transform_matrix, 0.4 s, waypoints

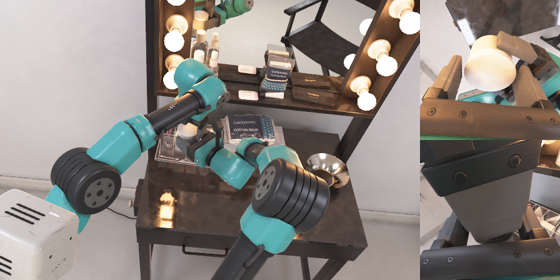R 585 -275 337, 77 63 -8, 63 -77 1, 65. L 589 -272 373, 0 0 -100, -59 -81 0, 74. Camera -173 -165 1173, 66 -15 -74, -11 -99 11
right matrix: 0.052 0.634 0.772 0.585 0.055 -0.774 0.631 -0.275 0.997 0.009 -0.075 0.337; gripper: 0.065
left matrix: 0.807 -0.591 0.004 0.589 -0.591 -0.807 -0.001 -0.272 0.004 -0.001 -1.000 0.373; gripper: 0.074

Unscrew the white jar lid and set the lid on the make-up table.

right matrix: 0.052 0.634 0.772 0.585 0.054 -0.774 0.631 -0.276 0.997 0.009 -0.074 0.338; gripper: 0.050
left matrix: 0.807 -0.591 0.004 0.589 -0.591 -0.807 -0.001 -0.272 0.004 -0.001 -1.000 0.372; gripper: 0.052
